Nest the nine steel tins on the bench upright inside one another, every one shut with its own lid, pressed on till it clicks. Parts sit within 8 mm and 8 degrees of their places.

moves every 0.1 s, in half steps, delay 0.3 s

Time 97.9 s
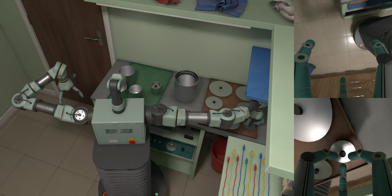C547 R661827492500600500518500402027t500478633i519511632m481511632e600768456 L362794526500600500600500502142t500582647i571459647m429459647e312757482

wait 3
R496514498
R496530498
R496540498
R498536498t500505500i497498500m503498500
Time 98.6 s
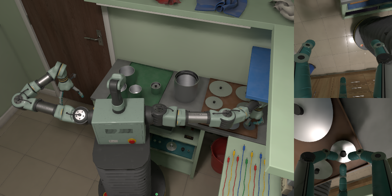C547 R660827492500600500518500402027t500478633i519511632m481511632e600768456 L362794526500600500600500502142t500582647i571459647m429459647e312757482

R498524498t500506500i496498500m504498500
Ri496498500m504498500
Rt500504500i496498500m504498500
Rt500504500i496498500m504498500
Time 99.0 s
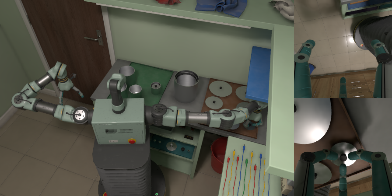C547 R660833492500600500519500402026t500479633i519510632m482511632e600769456 L362794526500600500600500502142t500582647i571459647m429459647e312757482

Ri501500500m504497500
Rt500501498i497498498m502499498
Rt500504496i492495494m507496494
Rt500508494i486492491m511493491
Rt500506496i490495494m509495494
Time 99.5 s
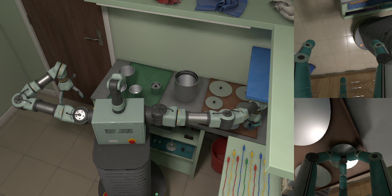C547 R660834492500600500518500402016t500486633i515509633m487508633e600770456 L362794526500600500600500502142t500582647i571459647m429459647e312757482

R498494500
R494476502
R488460508
R472454528
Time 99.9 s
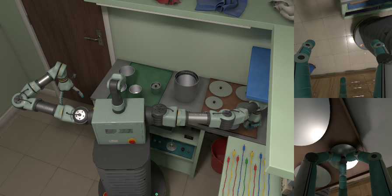C547 R660835492500600500518500402013t500486632i514507631m487507631e600770456 L362794526500600500600500502142t500582647i571459647m429459647e312757482

R452462550e500498488
R427478573e500504488
R407494589e500508492
R391502595e500508496
